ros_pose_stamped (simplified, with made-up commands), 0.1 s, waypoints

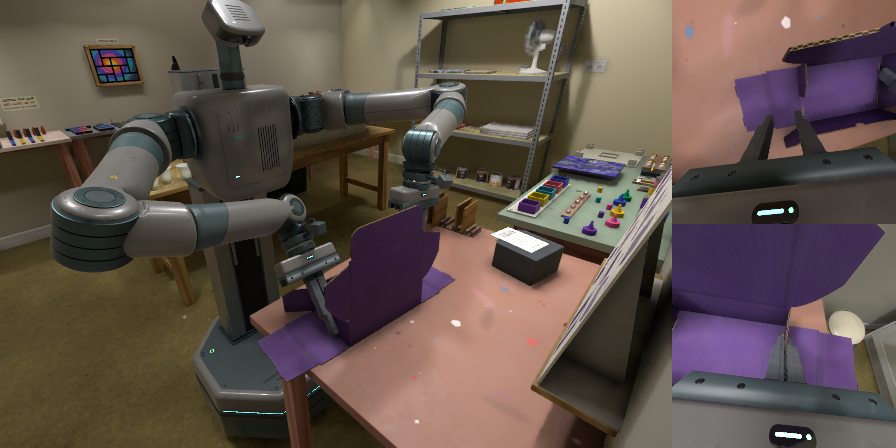R 588 -115 19, 63 -4 -77, -7 -100 0, 2. L 562 151 76, 6 -15 -99, -8 -99 14, 40. Base. Camera 999 -450 524, -68 58 -45, 66 75 -3
right_pose: {position: {x: 0.5884, y: -0.1147, z: 0.0195}, orientation: {x: 0.941, y: -0.031, z: 0.338, w: 0.011}}
right_gripper: {position: 0.0022}
left_pose: {position: {x: 0.5621, y: 0.1512, z: 0.0759}, orientation: {x: 0.996, y: -0.037, z: 0.030, w: 0.072}}
left_gripper: {position: 0.0398}
base: {forward: 0.0000, left: 0.0000, turn_left: 0.000}

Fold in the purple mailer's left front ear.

right_pose: {position: {x: 0.5912, y: -0.1147, z: 0.0015}, orientation: {x: 0.947, y: -0.029, z: 0.319, w: 0.007}}
right_gripper: {position: 0.0000}
left_pose: {position: {x: 0.4794, y: 0.1604, z: 0.0850}, orientation: {x: 0.997, y: -0.035, z: 0.010, w: 0.069}}
base: {forward: 0.0000, left: 0.0003, turn_left: 0.001}
